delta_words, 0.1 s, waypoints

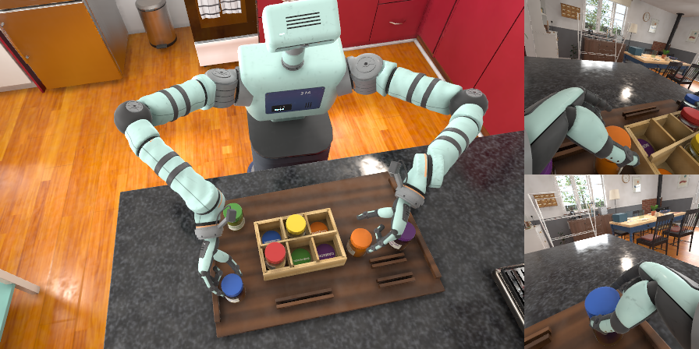R -116 771 215, 61 62 -49, -63 0 -78, 29, tips 13 10 104, 13 66 105, 5 38 53. L 208 740 319, -81 58 -8, -11 -1 99, 48, tips 13 2 105, 13 -81 106, 5 -36 62. Base. Camera 856, -4 83 56, 100 5 0

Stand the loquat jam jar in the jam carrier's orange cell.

R right 1 tipaway 0 close 15t500517498i501483497m500500500 L away 1 open 1t500501500i499501500m500500500 B500500500
